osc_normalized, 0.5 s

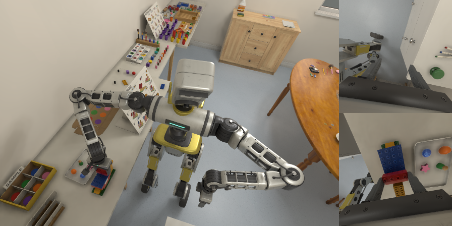R 306 -321 885, 0 0 -100, 4 -100 0, 62. L 279 210 947, 0 0 -100, 100 7 0, 74. Base. Camera 668 73 1892, -66 -14 -74, -31 95 10

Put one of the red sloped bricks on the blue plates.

[-0.005, -0.002, -0.084, 0.000, 0.000, 0.000, 0.04, 0.000, 0.000, 0.000, 0.000, 0.000, 0.000, -0.35, 0.000, 0.000, 0.000]
